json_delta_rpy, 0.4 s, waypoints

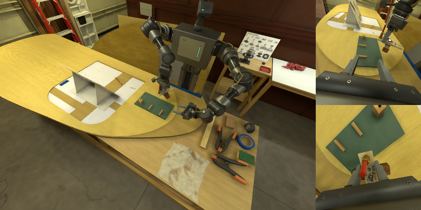R 525 -38 140, 7 -3 -100, -43 -90 0, 37. L 636 148 167, -13 -90 -42, -99 14 0, 54. Base. Camera 1210 290 892, -56 -29 -77, -51 86 4

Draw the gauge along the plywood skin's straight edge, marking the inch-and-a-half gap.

{"right": {"position": {"x": -21.2, "y": 1.3, "z": 1.3}, "rotation": {"roll": -0.4, "pitch": 0.3, "yaw": 17.7}, "grip": 0.23}, "left": {"position": {"x": -0.1, "y": -0.1, "z": -0.3}, "rotation": {"roll": 0.0, "pitch": 0.0, "yaw": 0.1}}}
